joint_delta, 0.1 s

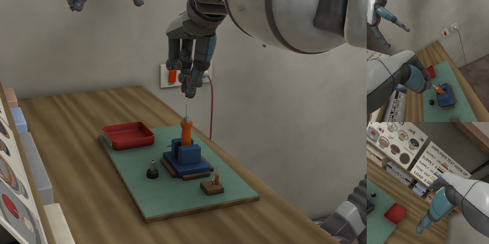R joints 55 136 -24 132 107 -31 29, 535 -450 315, 0 0 -100, 100 0 0, 119, tips 21 -14 152, 30 130 154, 6 130 155. L joints 128 24 -90 123 86 -47 8, 490 -204 185, 0 -10 -99, 4 99 -10, 0, tips 21 -47 153, 25 -68 155, 9 -56 79. Torso joints 290. Camera 963 510 451, -51 -78 -37, -84 54 2

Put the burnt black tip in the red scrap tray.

R499499500499500500500500 L492491505482525501481500t502488496i502512496m500500500
